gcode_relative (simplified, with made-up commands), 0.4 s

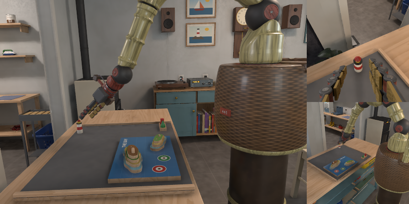R 708 -345 110, 50 -55 -67, -73 -68 0, 47. Base. Camera 789 678 368, -37 -91 -21, -92 38 -3

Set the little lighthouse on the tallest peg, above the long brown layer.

G91 G1 X23.0 Y-24.4 Z-39.0
